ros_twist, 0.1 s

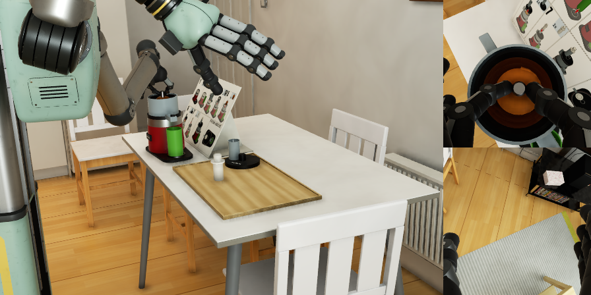R 393 -461 528, 67 2 -74, 44 -81 38, 126, tips 0 -75 145, 23 74 147, 0 74 147, -23 74 147. L 314 868 247, 19 58 -79, 94 -34 -2, 13, tips 0 18 145, 23 -78 145, 0 -12 147, -23 -79 145. Base. Camera 238 -1326 680, 13 95 -30, 99 -15 -5

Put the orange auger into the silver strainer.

right_twist: {linear: {x: 0.000, y: 0.000, z: 0.000}, angular: {x: 0.00, y: 0.00, z: 0.00}}
right_gripper: {position: 0.126}
right_thumb: {thumb_x: 0.000, thumb_y: 0.000, thumb_z: 0.000}
right_index: {index_x: 0.000, index_y: 0.000, index_z: 0.000}
right_middle: {middle_x: 0.000, middle_y: 0.000, middle_z: 0.000}
right_ring: {ring_x: 0.000, ring_y: 0.000, ring_z: 0.000}
left_twist: {linear: {x: 0.000, y: 0.000, z: 0.000}, angular: {x: 0.00, y: 0.00, z: 0.00}}
left_gripper: {position: 0.013}
left_thumb: {thumb_x: 0.000, thumb_y: 0.011, thumb_z: 0.003}
left_index: {index_x: 0.000, index_y: 0.000, index_z: 0.000}
left_middle: {middle_x: 0.000, middle_y: 0.000, middle_z: 0.000}
left_ring: {ring_x: 0.000, ring_y: 0.000, ring_z: 0.000}
cmd_vel: {linear: {x: 0.000, y: 0.000}, angular: {z: 0.00}}
